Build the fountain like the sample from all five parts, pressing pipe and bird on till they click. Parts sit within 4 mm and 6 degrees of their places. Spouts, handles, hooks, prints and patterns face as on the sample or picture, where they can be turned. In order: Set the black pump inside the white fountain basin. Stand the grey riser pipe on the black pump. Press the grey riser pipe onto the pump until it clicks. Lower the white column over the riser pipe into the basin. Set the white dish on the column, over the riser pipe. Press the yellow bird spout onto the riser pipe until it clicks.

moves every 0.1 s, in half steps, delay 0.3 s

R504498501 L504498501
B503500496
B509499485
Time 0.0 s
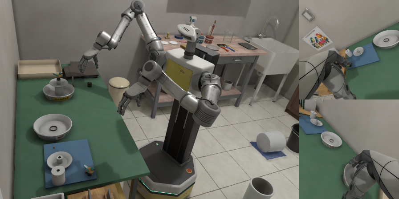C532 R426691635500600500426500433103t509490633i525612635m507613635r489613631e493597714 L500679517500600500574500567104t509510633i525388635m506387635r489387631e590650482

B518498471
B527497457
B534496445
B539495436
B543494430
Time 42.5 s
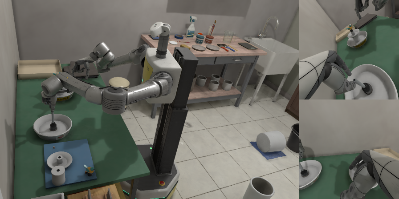C532 R415694609493587452401499513046t512508634i516593635m507547580r489543571e441710696 L394708535500600500552500415008t516467634i517432635m507453580r489457571e484645477

L502500502t501495500i501504500
Li501505500
L502502502t501496500i501505500
L504502501t501496500i500504500
L504502501t501496500i500505500
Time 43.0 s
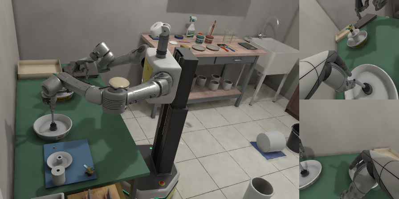C532 R415694609493587452401499513046t512508634i516593635m507547580r489543571e441710696 L394709535500600500552500415003t516463634i517435635m507453580r489457571e484645477

Lt501496500i500505500
L502500502t501496500i501505500
L502502502t501496500i501504500
Lt500498499i500503499
L502502500t501491497i502511496m500500498r500500499
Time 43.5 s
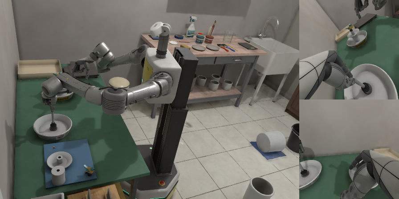C532 R415694609493587452401499513046t512508634i516593635m507547580r489543571e441710696 L394709535500600500552500415000t517458634i518442636m507453580r489457571e484645477

L502504500t501491497m500500496r500500497
L502506500t501495499i501505499
L502508502t501492497i501509497m500500497r500500497
R502498500 L504512503t501484494i502517493m500500497r500500497
L504518501t502479491i503522490m500500497r500500497
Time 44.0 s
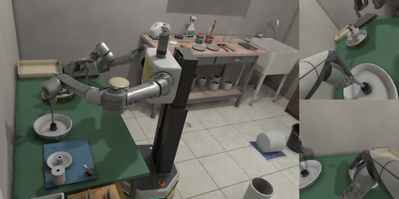C532 R415694609493587452401499513046t512508634i516593635m507547580r489543571e441710696 L394711535499600500552500415000t517456634i519444636m507453577r489457569e484646477

L502522498t502479491m500500497r500500497
R500500500500500498500 L502526498t502479491i504521490m500500497r500499497
L504528499t502480492m500500497r500499497
Lt502480492m500500497
L504526499t502480492m500499497r500499498
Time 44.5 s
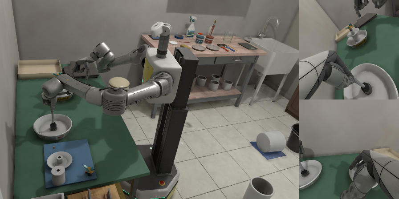C532 R415694609493587452401499513046t512508634i516593635m507547580r489543571e441710696 L393711535499600500553501415000t518455634i519445636m507453573r489457565e484647477

Lt502480492
Lt502480492r500499499
L504518499t502483493i503518492m500500501
L504506499t500496497i501504497m500501505r500501504e500496502
L504498499t498508500i498488501m500502508r500502509
L504490501t498512501i498485501m500500507r500502509
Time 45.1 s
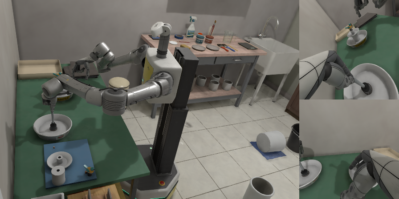C532 R415694609494587452401500513046t512508634i516593635m507547580r489543571e441710696 L393711535498600500553501415000t518455634i518445635m507452568r489455561e484647477

R504496501 L504482501i498488501m500500503r500501506
L504478503t499508501m500500502
L504484503t500503500m500500502
L504492501t500501500m500500502
Lm500500502
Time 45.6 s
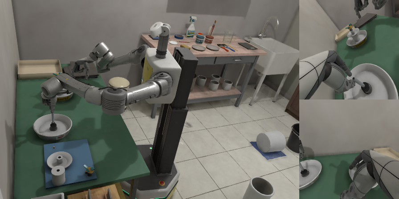C532 R414694609494587452401500513046t512508634i516593635m507547580r489543571e441710695 L393710535500600500552500415006t516465634i517432636m507453577r489457570e484645477

L502498500m500500502
hold
Lt500501500i500497500m500500502
Lt498511502i500486502m499499513
Lt496526502i504471502m498488536
Lt494535500i506467500m498454550
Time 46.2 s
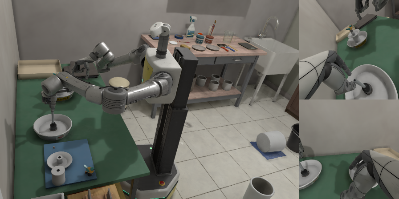C532 R415694609494587452401500513046t512508634i516593635m507547580r489543571e441710695 L394708535500600500552500415010t515468634i516431636m507453580r489457571e484644477

Lt495530497i506474497m499444540
Lt497519497i506484497m502454518
Lm502475502
Lm501487499
hold
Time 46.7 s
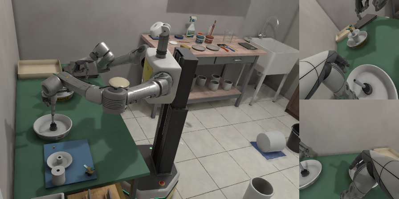C532 R415694609494587452401500513046t512508634i516593635m507547580r489543571e441710695 L394708535500600500552500415089t509505634i522393636m505406635r489457571e484644477

Lt501496501i500501500m500502500
L505488493t501493501i500504501m500508501
L509476481t501492501i500507501m500511501
L520470455i500509500m500505500
L531470428t501496500i500509500m500504500
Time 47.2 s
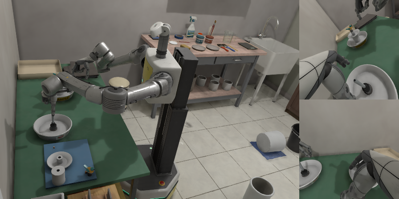C532 R415694609494587452401500513046t512508634i516593635m507547580r489543571e441710695 L394708535500600500552500415102t509508633i526389635m506390635r489457571e484644477

L539476407t501496500i500502500m500503500e546494470
L541486398t501496500i500503500e550494470
L541498396t500496501i500502500m500502500e550502472
L543510398t500501500i500498500e545508476
L543516398t500500499i500500499
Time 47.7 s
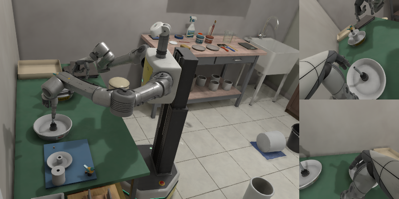C532 R415694609494587452401500512046t512508634i516593635m507547580r489543571e441710695 L401701518499600500553501415083t511499634i525399636m506400636r489457571e494642471

L540520400t500496500i500502500m500503500
L540524400t500486500i500508500m500507499r500499497
L540528402t500501500i500501500m500499500r500499500e524514488
L540530400498498498500r500500501e520512491
L540530402e516518493
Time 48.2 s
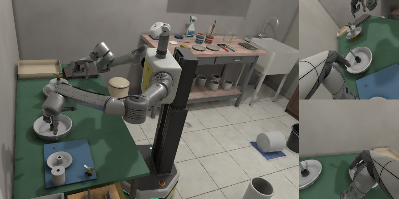C532 R415694609494587452401500513046t512508634i516593635m507547580r489543571e441710695 L411705490499600500552501415077t511495634i525401636m506403636r489457571e508644464

L542530402i500498500e509520494
L542532404e503518496
L539532409
L536534415
L526532438
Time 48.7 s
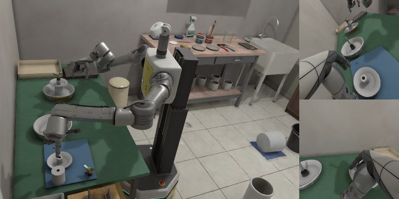C532 R415694609494587452401500513046t512508634i516593635m507547580r489543571e441710695 L422714462500600500553500415080t511497634i525401635m506401636r489457571e515648461

L514530466
L506518487
hold
hold
L503498505500500500500
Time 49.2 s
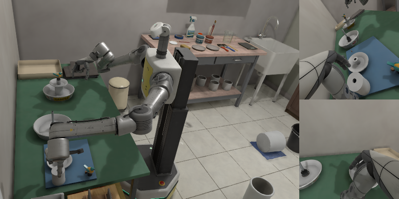C532 R415694609494587452401500513046t512508634i516593635m507547580r489543571e441710695 L429723445500600500553500415080t511497634i525401635m506401636r489457571e514654460

hold
L502504502t501497500i500502500m500503500
L501516504t501495500i500505500m500505500
L501528506t501495500
L501532504t501495500i500505500m500505500
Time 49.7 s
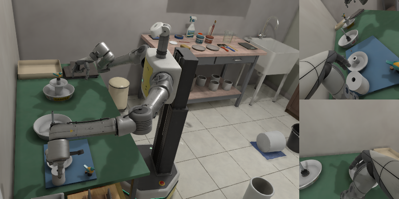C532 R415694609494587452401500513046t512508634i516593635m507547580r489543571e441710695 L429723445500600500553500415080t511497634i525401635m506401636r489457571e514654460

L502528502t501495500i500505500m500505500
Lt501495500i500505500m500505500
L502502502t501495500i500505500m500505500
Lt501495500i500505500m500505500
Li500505500m501505500
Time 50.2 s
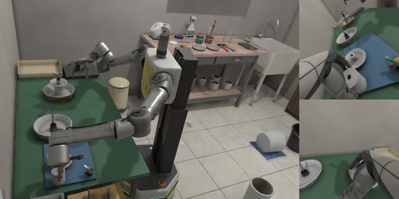C532 R415694609494587452401500513046t512508634i516593635m507547580r489543571e441710695 L429731445500600500553500415064t512490634i525409635m506409636r489457571e513658461

Lt501496501i500505500m501505500
Lt500501500i500505500m500506500
Lt500498500i500501500m500501499
Lt501490499i500503500m500503499r500500498
Lt501482498i499505499m500505498r500500497
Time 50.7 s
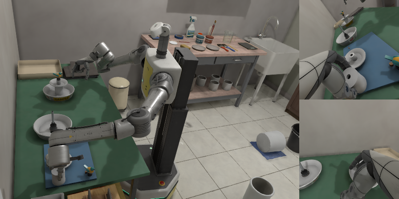C532 R415694609494587452401500513046t512508634i516593635m507547580r489543571e441710695 L429731445500600500553500415053t513485634i526415636m507415636r489457571e513658461

Lt501481497i499507499m500507498r500500497
Lt501482497i499510498m500510498r500500497
Lt501482498r500500497
Lt501483498r500500497
Lt501482497r500500497
L503496505t501482497i499509499r500499497
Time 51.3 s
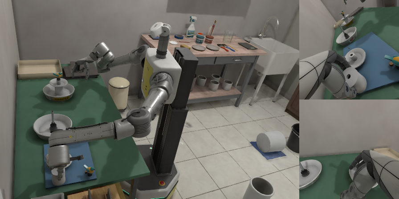C532 R415694609494587452401500513046t512508634i516593635m507547580r489543571e441710695 L429731445500600500553500415050t513483634i526416635m507416635r489457568e513658461

Lt501481497r500499497
L501494504t501482497r500499497
Lt501482497r500499498
Lt501482497
Lt501482497r500498499
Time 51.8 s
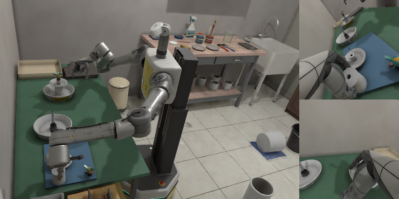C532 R415694609494587452401500513046t512508634i516593635m507547580r489543571e441710695 L429731446500600500553500415050t513483634i526416635m507417635r489456563e514658461

L502488502t501482497
L502478502t501482497e491490503
L501456508t501482497e498478502
L499436514t501482497e504472501
L492424533500506500500t501482497e501470504
L482422556500510500500t501482497m499509498e489472504
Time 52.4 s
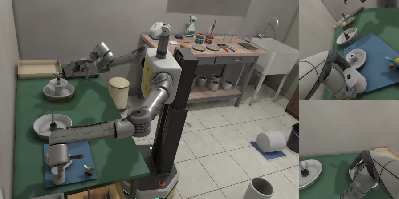C532 R415694609494587452401500513046t512508634i516593635m507547580r489543571e441710695 L429729446500600500553500415050t513483634i526416635m507417635r489453560e514657461

L474428575500514500500t501482497e484474507
L470438586500516500500t501482497e476480510
L467448592500518500500t501482497e469488513
L467454594500518500500t501482497e463486516
L467458594502516500500t501482497
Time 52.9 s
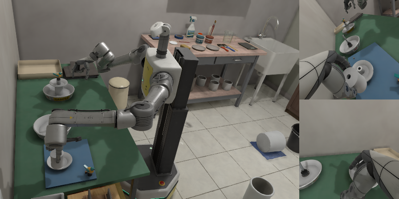C532 R415694609494587452401500513046t512508634i516593635m507547580r489543571e441710696 L425711456500600500548500412050t513483634i526416635m507417635r489453560e514648461

L466458596502516500500t501482497
L466460596500518500500t501482497
L466462596500518500500t501482497
L466462598502516500500t501482497e446490529
L466466598502516500500t501482497e445490533
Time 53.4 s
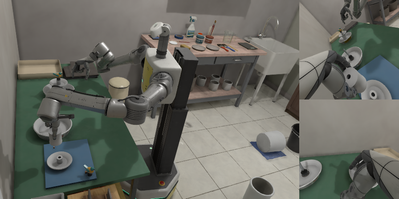C532 R415694609494587452401500513046t512508634i516593635m507547580r489543571e441710695 L415700480500600500533500406050t513483634i526416635m506417635r489453560e507644464

L466470598500518500500t501482497e440494538
L466476599500518500500t501482497e435496543
L465484601500516500500t501482497e433498547
L466492599500516502500t501482497e432504549
L466502596502514502500t501482497e440508548
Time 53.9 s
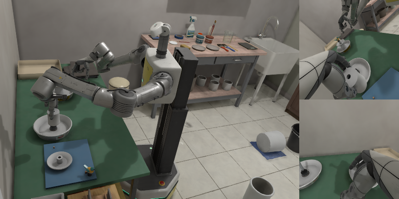C532 R415694609494587452401500513046t512508634i516593635m507547580r489543571e441710695 L406691506500600500517500402050t513483634i526416635m506417635r489453560e493642472

L470512586502510502500t500482497
L480518564t500482497
L492520535t500482497
L498514514500500500500t500482497
L502504502t500482497
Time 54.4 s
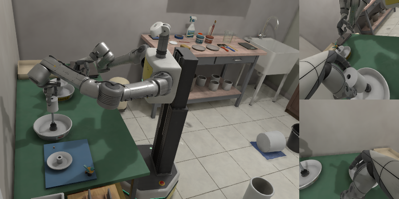C532 R415694609494587452401500513046t512508634i516593635m507547580r489543571e441710695 L396691531500600500504500400050t513483634i526416635m506417635r489453560e478642484

Lt500482497
Lt500482497
Lt500482497
Lt500482497
L504498501t500482497m500508498
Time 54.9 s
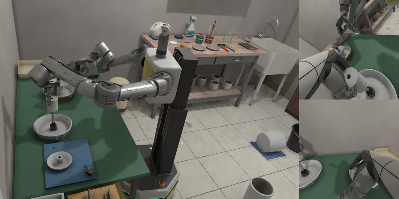C532 R415694609494587452401500513046t512508634i516593635m507547580r489543571e441710695 L394695536500600500503500400050t513483634i526416635m506417635r489453560e475644486

L504500499t500482497
Lt500482497
Lt500482497
Lt500482497
Lt500482497
L502502500t500482497
L500516500t500482497
L498532500500500502500t500482497
L500548500t500482497e493522503
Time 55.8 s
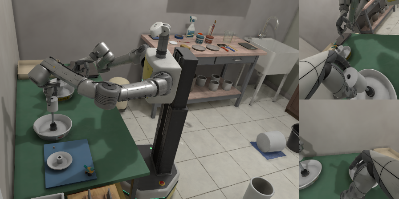C532 R415694609494587452401500513046t512508634i516593635m507547580r489543571e441710695 L395695535500600500503500400050t513483634i526416635m507417635r489453560e475644485

L502556500t500482497
L504556501t499482497
L504548503t499482497
L504536503t499482497
L502524502t499482497
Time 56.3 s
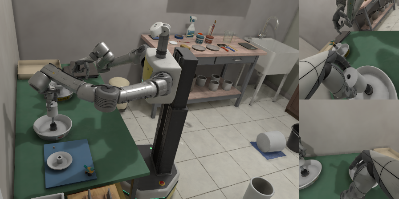C532 R415694609494587452401500513046t512508634i516593635m507547580r489543571e441710695 L394705535500600500503500400050t513483634i526416635m507417635r489453560e475649485

L502524500t499482497
L502532500t499482497
L502544500t499482497e491524506
L504552501t499482497e491522506
L504550501t499482497
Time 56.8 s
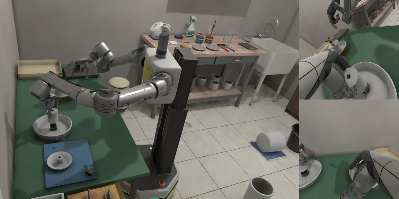C532 R415694609494587452401500513046t512508634i516593635m507547580r489543571e441710695 L394716535500600500503500400050t513483634i526416635m507417635r489453560e474655485

L502540502t499482497
L502524502t499482497
L502512500t499482497
Lt499482497m501508499
Lt499482497
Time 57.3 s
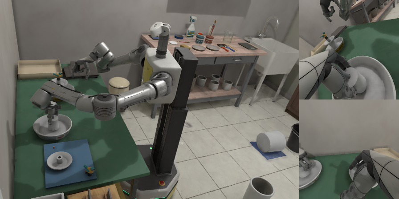C532 R415694609494587452401500513046t512508634i516593635m507547580r489543571e441710695 L394729535500600500503500400050t513483634i526416635m507417635r489453560e473661486

Lt499482497
Lt499482497
L502500500t499489499i499506500m500505499
Lt500498500i500501500m500501500
L504498501t500501500i500499500m500499500
L504496501
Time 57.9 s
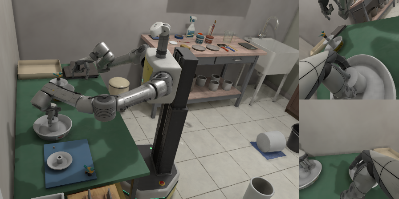C532 R415694609494587452401500513046t512508634i516593635m507547580r489543571e441710695 L394731535499600500503500400051t513484634i526416636m508416636r489453560e473662486

L502494500t500501500i500499500m500499500
L502488502i500499500m500499500
L502476502t499504500i500496500m500496500
L502462500t499507500i500493500m500492500r500502504
L502446500t499505500r500503507
L504426499r500503507e498460502
L508412489r500501506
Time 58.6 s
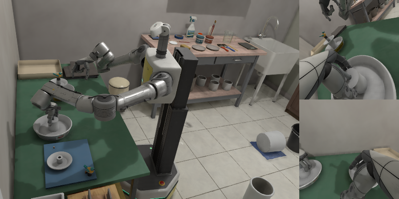C532 R415694609494587452401500513046t512508634i516593635m507547580r489543571e441710695 L394728535500600500503500400057t512486634i526413636m508414636r489453560e474661486

L518410469r500500504
L528424444m499500500r500500503
L536454423t500499500
L541484410e543492467
L543508406e538500468
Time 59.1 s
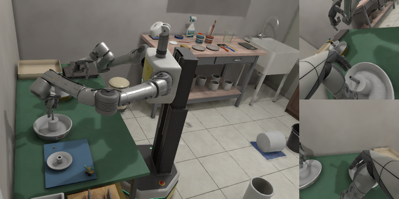C532 R415694609494587452401500513046t512508634i516593635m507547580r489543571e441710695 L396709532499600500503500400068t512492634i526407636m508407636r489457570e477651483

L543520406e540506471
L543530410
L542536412
L542540412
L540542414
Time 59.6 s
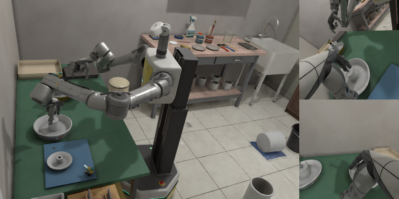C532 R415694609494587452401500513046t512508634i516593635m507547580r489543571e441710695 L406706509499600500503500400067t512491634i526407636m507407636r489457571e489648473

L540546416e519522487
L539548420e512518490
L535552429
L526552448
L515544472
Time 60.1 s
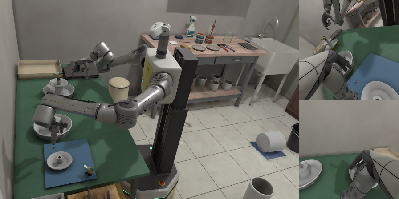C532 R415694609494587452401500513046t512508634i516593635m507547580r489543571e441710695 L416717485499600501503501400067t512491634i526407636m507407636r489457571e499654467

L506530491
L502512500
L502502502
hold
hold
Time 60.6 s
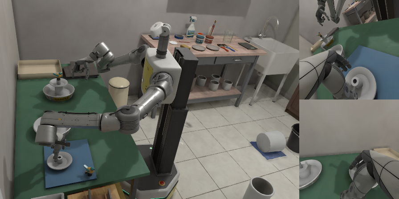C532 R415694609494587452401500513046t512508634i516593635m507547580r489543571e441710695 L422730472499600500503501400067t512491634i526407636m507407636r489457571e501659465

hold
hold
L501496504
hold
L501496504
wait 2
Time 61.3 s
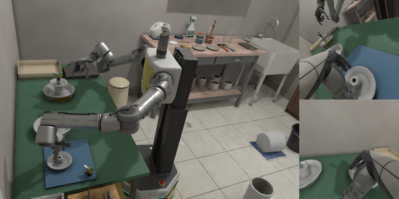C532 R415694609494587452401500513046t512508634i516593635m507547580r489543571e441710695 L422730473499600500503500400067t512491634i526407636m507407636r489457571e501660465

L502512502500500498500i500501500m500501500
L504524503t501497500i500504500m500505500
L502532502t501496500i500505500
L502528500i500505500m500505500
L502516502t501496500i500505500m500506499
Lt501496500i500505500m500506499
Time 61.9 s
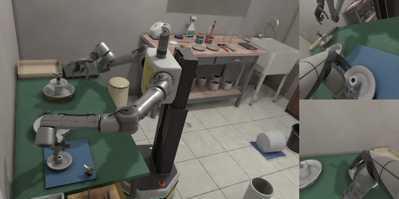C532 R415694609494587452401500513046t512508634i516593635m507547580r489543571e441710695 L422733473500600500503500400066t512490634i526409636m507408636r489457571e500661466

Li500505500m500506500
Lt501496500i500505500m500505500
Lt501496500i500506500m500505500
Lt501496500i500506500m500505500
Lt501496500i500506500m500505500
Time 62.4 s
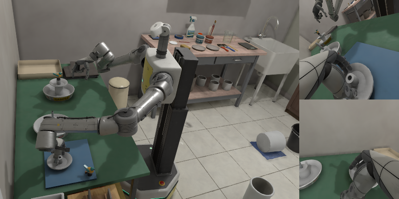C532 R415694609494587452401500513046t512508634i516593635m507547580r489543571e441710695 L422737473500600500503500400051t513484634i526417636m507417635r489457571e500664466

Lt501496500i500506500m500505500
Lt501495500i500506500m500505500
Lt501495500i500506500m500505500
Lt501495500i500506500m500505500
Lt501495500i500506500m500505500
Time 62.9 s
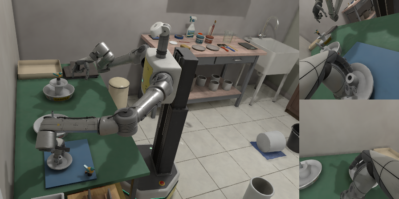C532 R415694609494587452401500513046t512508634i516593635m507547580r489543571e441710695 L422737473500600500503500400037t514478634i526426636m507425635r489457571e500664466

Lt501495500i500506500m500505500
Lt500499500i499501500m500505500
Lm500505500
Lm500503500
Lt501491498i499507498m500502498
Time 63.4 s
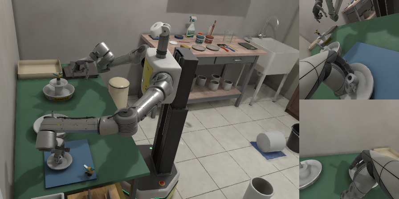C532 R415694609494587452401500513046t512508634i516593635m507547580r489543571e441710695 L422737473500600500503500400023t515472634i526434636m507433635r489457571e500664466

Lt501485497i499509498m500504498r500500497
Lt501486497
Lt501486497m500505498r500500497
L504496503t501486496i499508497r500500497
L504486503t501485496i499509497r500500497
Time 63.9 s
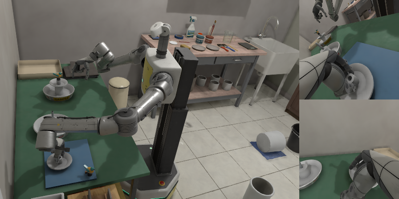C532 R415694609494587452401500513046t512508634i516593635m507547580r489543571e441710695 L422737473500600500503500400021t515472634i526435636m507436635r489457570e500664466

L501472504t501485496r500500497e496482501
L495448515t501484496i498509497m500506497r500499497
L488428530500502500500t501483496r500499497
L481422551500504500500t501482495i497510496m499507496r500499497
L471422572500506500500t501481495
